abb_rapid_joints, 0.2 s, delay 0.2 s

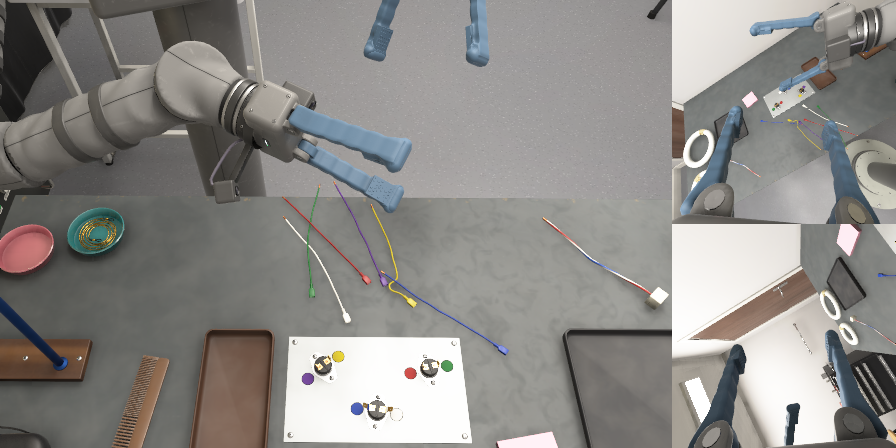R joints 59 21 -66 113 23 -52 -4, 597 137 326, 70 71 -11, -31 16 -94, 124. L joints 61 70 -31 142 -129 96 -24, 457 225 359, 64 -35 -69, -73 -56 -39, 124. Camera 950 -39 805, -54 17 -82, 30 95 0
T_ROB_R: MoveAbsJ [59.4,21.3,-66.3,113.2,23.4,-51.8,-4.4], vmax, fine, tool0;
T_ROB_R: g_MoveTo 124.0;
T_ROB_L: MoveAbsJ [61.4,70.0,-31.5,141.5,-129.3,96.0,-23.6], vmax, fine, tool0;
T_ROB_L: g_MoveTo 124.0;

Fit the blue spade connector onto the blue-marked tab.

T_ROB_R: MoveAbsJ [63.8,16.1,-72.2,110.8,48.8,-74.3,-4.7], vmax, fine, tool0;
T_ROB_L: MoveAbsJ [61.2,70.1,-31.4,141.5,-129.2,95.8,-23.6], vmax, fine, tool0;
